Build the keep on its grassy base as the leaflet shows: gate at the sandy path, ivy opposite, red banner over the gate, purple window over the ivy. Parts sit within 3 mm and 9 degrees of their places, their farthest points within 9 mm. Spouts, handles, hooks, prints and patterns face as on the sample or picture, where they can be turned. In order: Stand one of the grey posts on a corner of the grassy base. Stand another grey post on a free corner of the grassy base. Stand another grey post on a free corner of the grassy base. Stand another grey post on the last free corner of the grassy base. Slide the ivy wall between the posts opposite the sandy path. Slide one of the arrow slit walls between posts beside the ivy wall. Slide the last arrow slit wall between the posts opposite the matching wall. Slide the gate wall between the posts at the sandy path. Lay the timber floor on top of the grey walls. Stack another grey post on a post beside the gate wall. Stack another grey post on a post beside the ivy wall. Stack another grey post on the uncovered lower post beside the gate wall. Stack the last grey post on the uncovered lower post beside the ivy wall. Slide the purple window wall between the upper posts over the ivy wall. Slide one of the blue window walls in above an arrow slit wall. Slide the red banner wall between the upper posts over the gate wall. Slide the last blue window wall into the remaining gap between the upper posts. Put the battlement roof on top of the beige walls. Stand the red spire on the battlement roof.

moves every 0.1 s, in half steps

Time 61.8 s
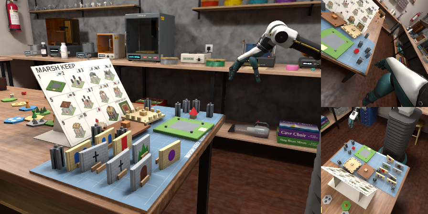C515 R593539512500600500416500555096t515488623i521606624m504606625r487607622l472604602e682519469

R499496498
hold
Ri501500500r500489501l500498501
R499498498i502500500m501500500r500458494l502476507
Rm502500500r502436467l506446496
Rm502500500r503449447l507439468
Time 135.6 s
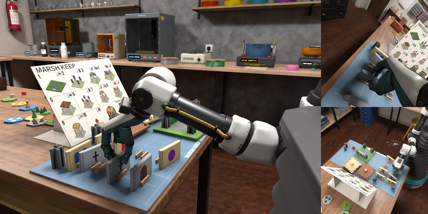C515 R474571392500600500410500544017t515531624i524562626m506564625r490540566l479539560e565545349

Rt500505500i500494500m500495500
Rt500504500i500497500m500495500
Rt500500499m500497500
Rt501510497i499494498m500497498r500500499l500500499
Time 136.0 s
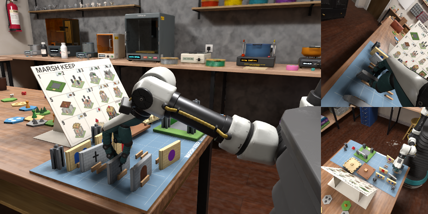C515 R474571392500600500410500544009t515534624i524558626m506559626r490540566l479539560e565545349

Rt502518493i498490496m500494496r500500497l500500497
Rt502520493i498489496m500493496
R501484498r500500497
R501464498m499493497r500500497l501501498
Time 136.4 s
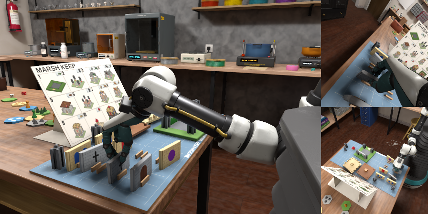C515 R474570392500600499410501544006t515537624i525558626m507559624r490540563l479539557e565545349

R504448507502508501500t502517494l501501498
R514446523502520499500t502516494i497490496m499494497r500500497l501501498
R524456538502530499500t502515495i497491497r500500497l500500498
R531466551502534499500t502514495m500494498l500500498
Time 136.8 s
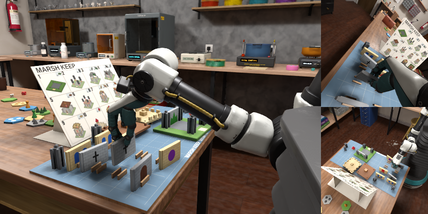C515 R478560398501600501419500558007t514537624i524558626m506559624r490540559l479540554e563544353

R532476553502536499500m500495498r500501497l500500498
R534478556503536497500l500501498
R534480554503536497500t503513496i499491497
R534480554503536497500t503512496i499492497r499501499l500501499
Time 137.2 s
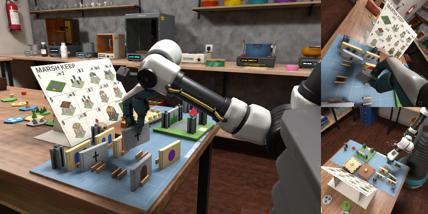C515 R485557411503600502437501578007t515536624i524558626m506559625r490541557l479541552e566542361

R534480554503536497500r499501499l500501499
R534480556503538497500t502512496m500496498
R532480555501536496500r500502499
R534480556501536496500
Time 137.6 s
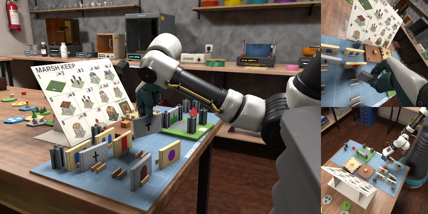C515 R492554424506600502461501592007t515536624i524557626m507559625r490543556l478542551e567539370

R534480554502536499500
R534480554503536497500
R534480556501536496500
R532480555501536496500
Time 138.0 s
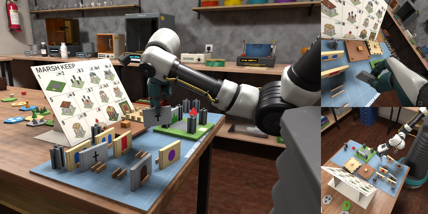C515 R499551436508600500487501599007t515536624i524557626m507559625r490543556l478542551e566534378

R534480554501536496500
R534480554501536496500
R534480554501536496500
R534480554501536498500
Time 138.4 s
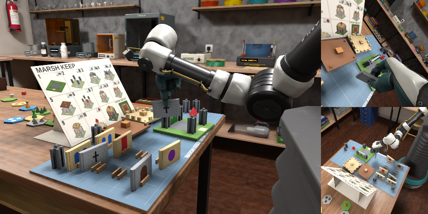C515 R507548449510599498515501599007t515536624i524557626m507559625r490543556l478542551e564528386

R534480556499536498500
R534482556499536496500
R534484556501536496500
R533488551501534498500
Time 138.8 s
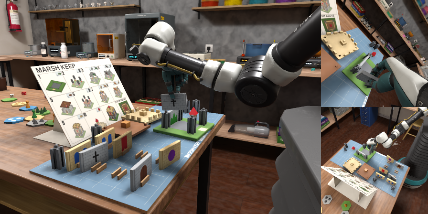C515 R514545461511599494541501591007t515536624i524557626m507559625r490543556l478542551e560521392

R527498541501528498500
R518512524501518498500
R508514509501510498500
R504504501
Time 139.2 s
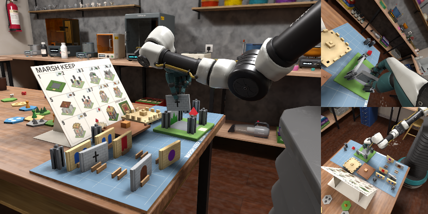C515 R517548466512599492552501585007t515536624i524557626m507559625r490543556l478542551e556518394

hold
hold
hold
hold
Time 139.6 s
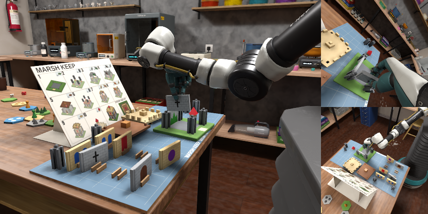C515 R517548466512599492552500585007t515536624i524557626m507559625r490543556l478542551e556518394

hold
Rt503512496
hold
hold
hold
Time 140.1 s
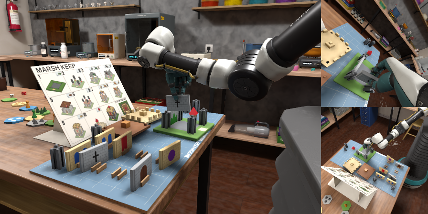C515 R517548466512599492552500586007t515536624i524558626m507559625r490543556l478542551e556518394

R502496494502508499500
R502500494505516497500
R502502494503512497500
R501504496
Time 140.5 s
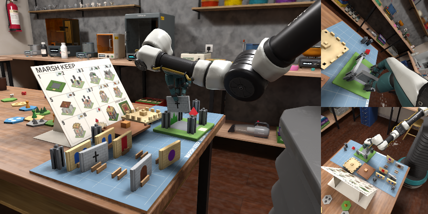C515 R517550466513599493558498581007t515536624i524558626m507559625r490543556l478542551e553518393

R503508497500502500500
R502508499
R502506499
R501502498
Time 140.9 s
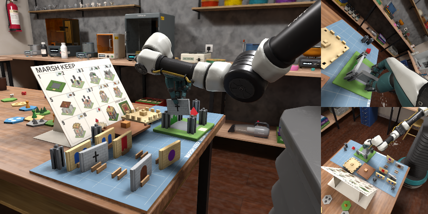C515 R517552466513599493559498581007t515536624i524558626m507559625r490543556l478542551e553518392

R499500498502500501500
R499496498503500503500
R501496496503500505500
R506496495504500507500
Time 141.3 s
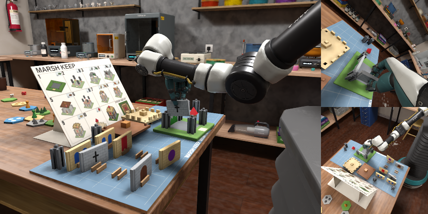C515 R517553466510599495559498581007t515536624i524558626m507559625r490543556l478542551e554519392

R507498496505500510500
R508500494507500511500
R509500492507500511500
R509504492505500510500
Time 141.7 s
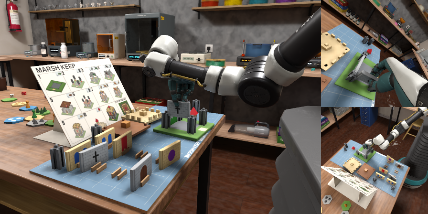C515 R518554465503600500559498581007t515536624i524558626m507559625r490543556l478542551e561521392

R506516495
R503528497501500502500
R501542496
R501546496
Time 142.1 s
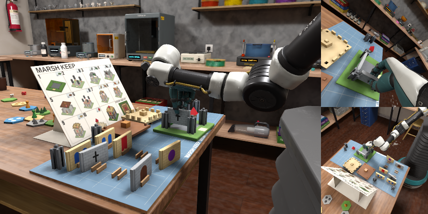C515 R518563465501600500559499581007t515536624i524558626m507559625r490543556l478542551e564523391

R501534498
R501518498
R501506496
R503500497
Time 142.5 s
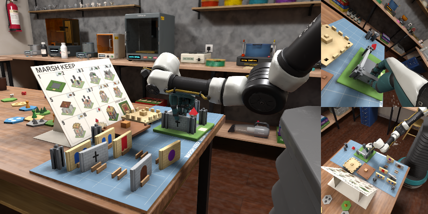C515 R518567465501600501559499581007t515536624i524557626m507559625r490543556l478542551e563525389

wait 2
Rt502506498i499496498m499498499
R501494498t501500500i500500501m500500501
R501490498t500498500i500502500m500502500
R501482498t500496500i500504500m501504500
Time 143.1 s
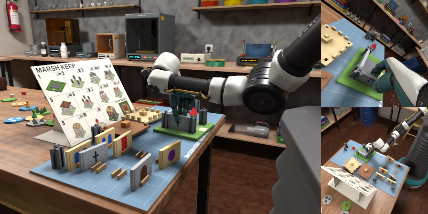C515 R518567465501600501559499581010t515534624i524559626m507560625r490543556l478542551e563525389

R501464498t500495500i500509500m500506500r500499502l500499501
R500452494500498500500t500495500i500506499m500503500r500496503l501498505
R483456480500486500500r500499505l500499503
R467466465500472500500r500499504l501498506
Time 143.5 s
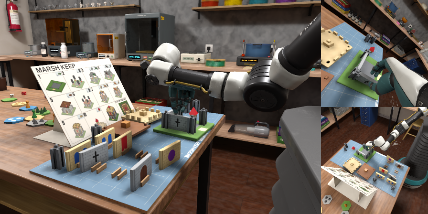C515 R517559464501600501555499583021t515529624i524565625m507565625r490540559l478540554e564524390

R457480454500466500500r500501505
R450488450500464500500r500499505
R448494449500464500500l500500502
R448496449500462500500i500499500r500500502
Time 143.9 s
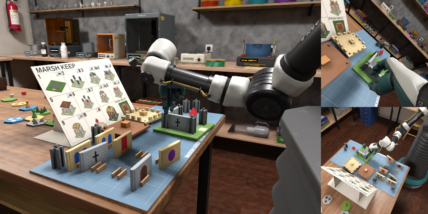C515 R506557454501600501532499595021t515529624i524565625m507564625r490540565l479539559e564528385

R450496450499464502500r500500501
R451496448499464502500r500500501
R449498447500464500500
R448498449500464500500
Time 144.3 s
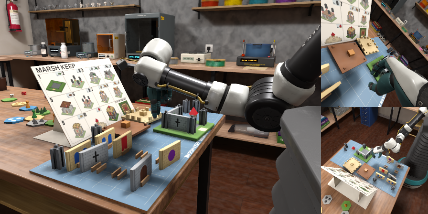C515 R495557443501600501505499600021t515529624i524564625m507564625r490540566l478539559e561532379

R448496449499462502500
R448496449499462502500
R449498447500464500500
R450496450500464500500
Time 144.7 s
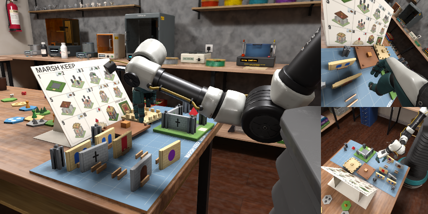C515 R484557432500600501477499597021t515529624i524564625m507564625r490540566l478539559e557535371

R450496450499464502500
R448496449499464502500
R450498450500464500500
R451498448498464499500
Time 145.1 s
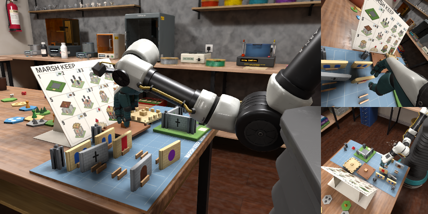C515 R473557422500600501451499587021t515529624i524564625m507564625r490540566l478539559e551537365

R449498447498464499500
R450498450500464500500
R452502450499464502500
R457508456499468502500
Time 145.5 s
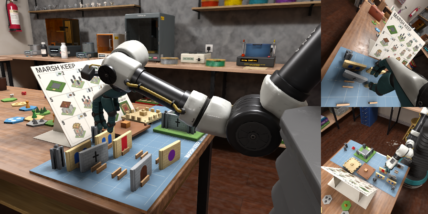C515 R461558411500600500429500571021t515529624i524564625m507564625r490540566l478539559e545536359

R470514468499476502500
R483518480500484500500
R494512492
R499502496
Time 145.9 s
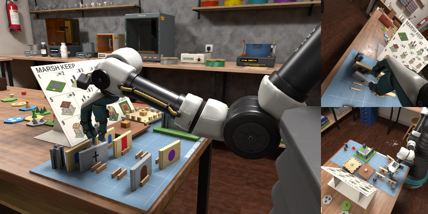C515 R457562407500600500421500561021t515529624i524564625m507564625r490540566l478539559e543536356

hold
hold
hold
R501508498
R500522500
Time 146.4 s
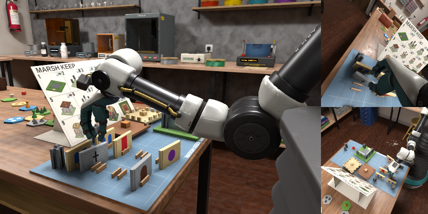C515 R457562406500600500421500561021t515529624i524564625m507564625r490540566l478539559e544536356

R500532500
R502536499
R503528497
R501516498
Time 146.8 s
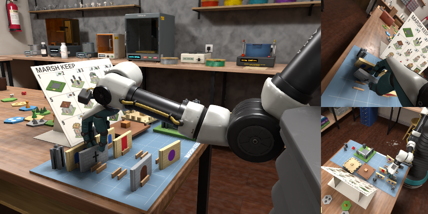C515 R457570407500600500421500561021t515529624i524564625m507564625r490540566l478539559e545537355

R501504498
R501500498
hold
hold
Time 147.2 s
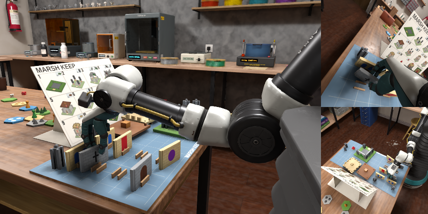C515 R457571407500600500421500561021t515529624i524564625m507564625r490540566l478539559e545537355

hold
Rt500505500i500497500m500496500
hold
Ri500497500m500496500
Rt500504500i500496500m500495500
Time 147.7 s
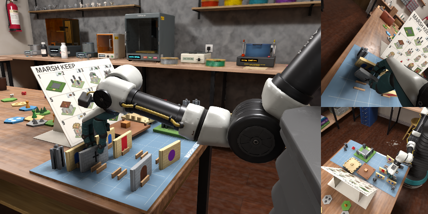C515 R457571407500600500421500561012t515533624i524561625m507560625r490540566l478539559e545537355

Rt500504500
Ri500496500
Rt501505499i499499500m499498499
Rt502515494i498495498m499493496r500500498l501500498
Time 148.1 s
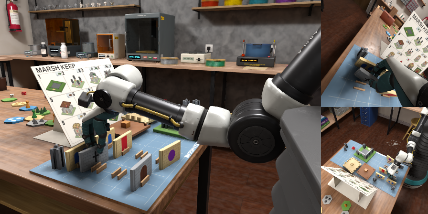C515 R457571407500600500421500561009t515535625i524559625m506558625r490540566l478539559e545537355

R501484498t503523490i498491496m499489494r500500497
R502462499t502519493i499492497m499491496l501500497
R502432499501506502500i499490497m499490496r500500497
R502406499502516501500t501519493r500500497l501500498
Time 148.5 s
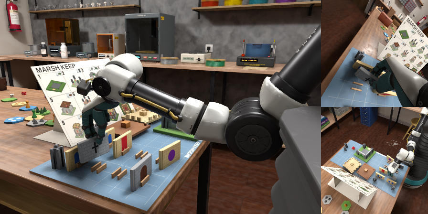C515 R457562407500600500423500564006t515537624i524559625m506558625r490540562l479539556e544537356

R504390501501526498500t501518493r500500497l500500498
R507386506501528498500i498492497m500491496r500500497l500500498
R515390513503528497500t501516494l500500498
R523390521503530497500t501515494i498493497m500492496r500501497l500501498
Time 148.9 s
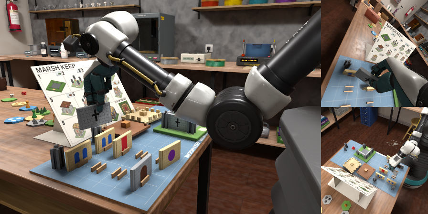C515 R459539409501600501438500579006t515536624i523558625m506557625r490540559l479539554e536532356

R536400534501530498500t500514495l500501498
R550420548501530498500m500493497
R563444562501530496500t500515495r499501499l500501499
R571472571501528496500t501516494m499492496l500501499
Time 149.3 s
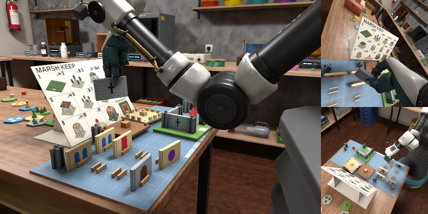C515 R470525421503600501457500590007t515536624i523558625m507557625r490541557l478541552e533526366

R575488577501528496500
R575496577501530496500r500501499l500501499
R573496576501530496500
R574496574501528496500t500517494i499492497r500501499
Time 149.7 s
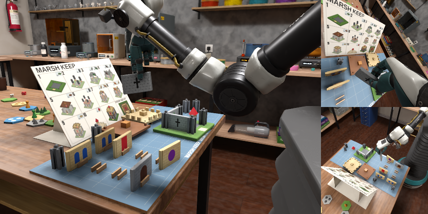C515 R487525439506600501478501598007t515536624i523558625m506557625r490542556l478542551e545523381

R574494574502528499500r500501499
R575494577501530498500
R577494577501530496500
R577496577501528496500
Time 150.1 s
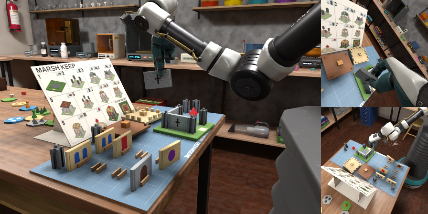C515 R503525456509600499500501600006t514536624i523558625m506557625r490543556l478542551e557518394

R577496577501528496500
R575494577501530498500
R575496577501530498500
R575498577501530496500
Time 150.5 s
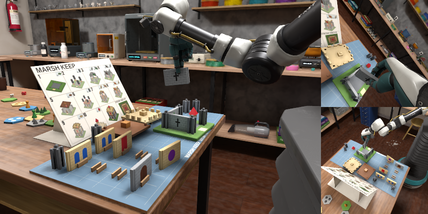C515 R520525474510599497522501597006t514536624i523558625m506557625r490543556l478542551e567509403

R571514571501528496500
R564536565501528498500
R552562551499528498500
R533580531499528498500
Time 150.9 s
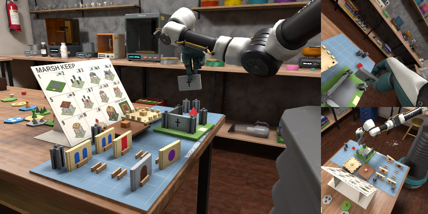C515 R532536487511599493543502590006t514536624i523558625m506558625r490543556l478542551e567505405

R517582513501524496500
R506566502503514497500
R501542496502508499500
R501514496
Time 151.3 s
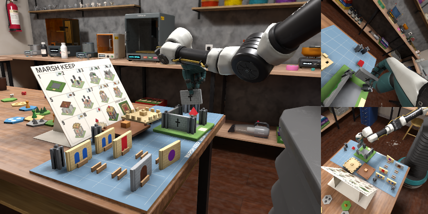C515 R534549488512599492552500585006t514536624i523558625m506558625r490543556l478542551e560508402

R501498496500500500500
hold
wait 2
Rt500516494
R501494496
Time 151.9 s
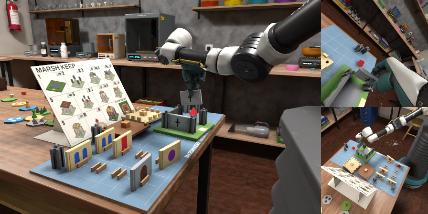C515 R533549488512599492552501586006t514536624i523558625m506558625r490543556l478542551e560508402

hold
hold
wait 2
R504494495
hold
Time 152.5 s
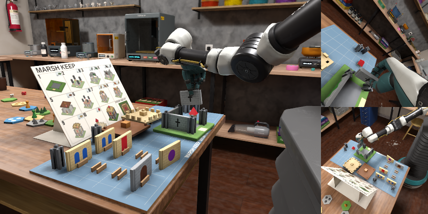C515 R534549488512599492552501586006t514536624i523558625m506558625r490543556l478542551e560508402

hold
hold
R502500494506498502500
R502504492509494505500
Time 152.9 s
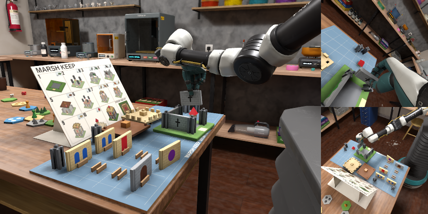C515 R533550488511599495551499586006t514536624i523558625m506558625r490543556l478542551e562509402

R502508494
R503508497
R501508496
R499504496502500501500
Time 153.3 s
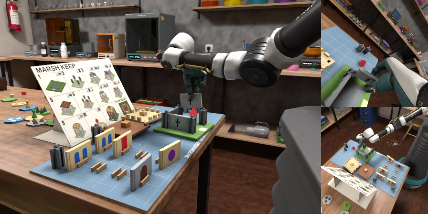C515 R534552488510599496550498587006t514536624i523558625m506558625r490543556l478542551e565511402

R499500498
R501498498501500502500
R503496497503500505500
R506498495505500506500
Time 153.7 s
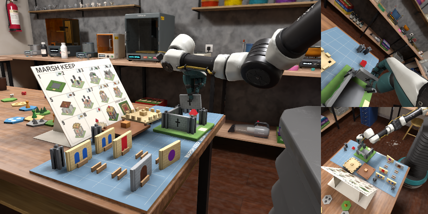C515 R533553488508600498550498587006t514536624i523558625m506558625r490543556l478542551e566511401

R506498493508500509500t499516494m500491496
R509500492507500511500
R511502493507500512500
R509506492505500512500
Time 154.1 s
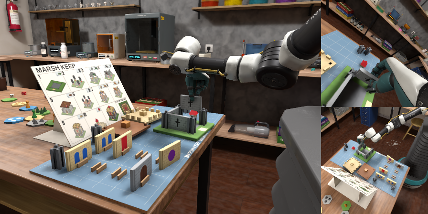C515 R535555487500600503550497587006t514536624i523558625m506558625r490543556l478542551e575513402

R506516493
R501530496501500502500
R501542498
R501548496
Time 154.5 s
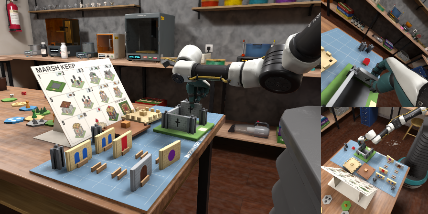C515 R535563487498600504550498587006t514536624i523558625m506558625r490543556l478542551e576515400

R501536496
R501520496
R501504498
R501498498
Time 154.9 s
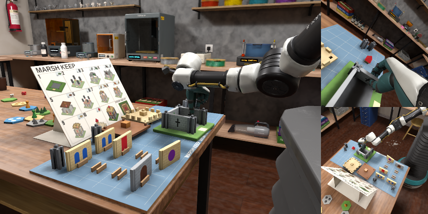C515 R535568487498600504550497587006t514536624i523558625m506558625r490543556l478542551e574517399

R501498496
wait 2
Rt500508498i500497499m500495498
R501494496t499500500i500500501m500499500
R501488498t500498500i500502500m500502500
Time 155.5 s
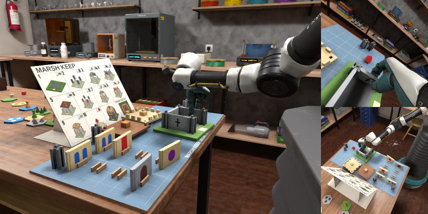C515 R535567487498600504550497587008t514535624i523559625m507558625r490543556l478542551e574517399

R501482498t500496500i500504500m500504500
R501462498t500493499i500507499m500508499r500499502l500499501
R500448492500496500500t501494500i500506500m500507500r500498506l501497503
R489452467500484500500r500499504l500499504
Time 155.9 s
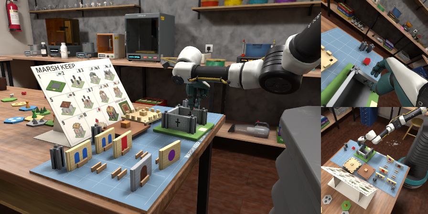C515 R535561487498600504549497587021t514529624i523565625m507565625r490541558l478541552e577515400

R475468436500472500500r500499503l500499503
R468480418500464500500r500499505l501499505
R464490412498460499500
R462496411498460499500r500500504l501500504
